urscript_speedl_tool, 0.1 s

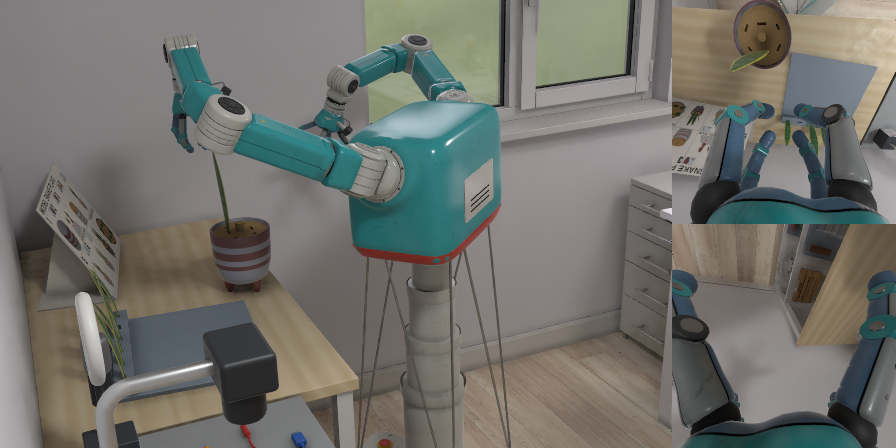R -81 663 2342, -35 93 9, -91 -37 19, 126, tips 0 -94 107, 94 0 109, 0 95 109, -95 0 109. L -349 509 1907, 3 100 3, 93 -2 -35, 33, tips 0 24 123, 23 0 123, 0 -23 123, -23 0 123. Base. Camera 920, -2 35 94, 100 5 0

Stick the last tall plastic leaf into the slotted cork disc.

speedl(in_tool([0.000, 0.000, 0.000, 0.00, 0.00, 0.00]), a=5) # right
rq_move(0) # right
set_thumb([0.000, 0.000, 0.000]) # right
set_index([0.000, 0.000, 0.000]) # right
set_middle([0.000, 0.000, 0.000]) # right
set_ring([0.000, 0.000, 0.000]) # right
speedl(in_tool([-0.254, 0.005, 0.060, 0.13, -0.07, 0.10]), a=5) # left
rq_move(186) # left
set_thumb([0.000, 0.000, 0.000]) # left
set_index([0.000, 0.000, 0.000]) # left
set_middle([0.000, 0.000, 0.000]) # left
set_ring([0.000, 0.000, 0.000]) # left
set_base([0.000, 0.000, 0.00])
